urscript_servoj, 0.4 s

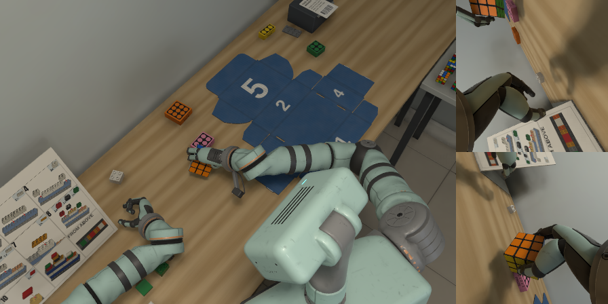R joints 61 38 -54 108 36 -69 52, 576 -15 83, 47 0 -88, 65 67 35, 50, tips 10 10 104, 21 71 105, 6 72 105. L joints 59 60 -67 125 30 -104 57, 540 234 74, 52 69 -50, -79 61 0, 18, tips 13 -18 104, 13 -61 105, 5 -36 62. Torso joints 184. Base. Camera -49 246 1185, 47 -26 -84, -49 -87 -1
servoj([1.0664, 0.6580, -0.9382, 1.8917, 0.6293, -1.2085, 0.9059]) # right
rq_move(97) # right
set_thumb([0.010, 0.010, 0.104]) # right
set_index([0.021, 0.071, 0.105]) # right
set_middle([0.006, 0.072, 0.105]) # right
servoj([1.0237, 1.0428, -1.1737, 2.1828, 0.5308, -1.8170, 0.9958]) # left
rq_move(197) # left
set_thumb([0.013, -0.018, 0.104]) # left
set_index([0.013, -0.061, 0.105]) # left
set_middle([0.005, -0.036, 0.062]) # left
set_torso([0.184])
set_base([0.000, 0.000, 0.0000])

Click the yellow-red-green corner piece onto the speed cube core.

servoj([1.1842, 0.6063, -1.0291, 1.8749, 0.8974, -1.5194, 0.9150]) # right
rq_move(145) # right
set_thumb([0.016, 0.051, 0.090]) # right
set_index([0.019, 0.049, 0.101]) # right
set_middle([0.005, 0.049, 0.099]) # right
servoj([1.0626, 1.0713, -1.1408, 2.2287, 0.6189, -1.8599, 0.9900]) # left
rq_move(196) # left
set_index([0.012, -0.061, 0.105]) # left
set_middle([0.005, -0.037, 0.062]) # left
set_base([0.000, 0.000, -0.0002])
